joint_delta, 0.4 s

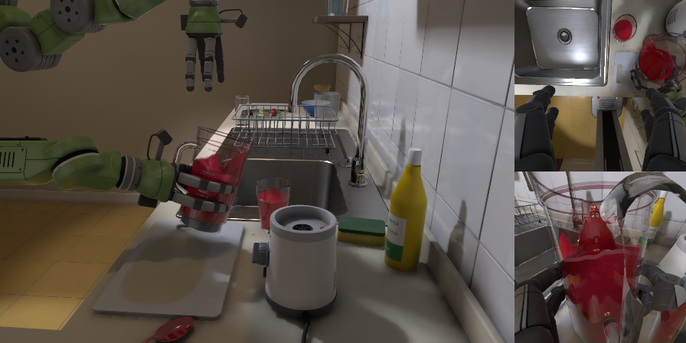R joints -4 -23 64 49 60 -38 43, 665 -49 125, 81 48 -35, 52 -85 5, 89, tips 18 -52 147, 18 53 147, -18 52 147, -18 -50 147. L joints -9 41 66 10 110 160 -151, 626 113 314, 0 0 -100, 0 -100 0, 126, tips 18 74 147, 18 -74 147, -18 -74 147, -18 74 147. Torso joints 818. Camera 816 -786 419, -8 94 -33, 100 9 0

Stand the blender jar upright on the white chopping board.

R543542256646886524145485t500527497i500458493m500459493r500539493 L500499500501500500500500
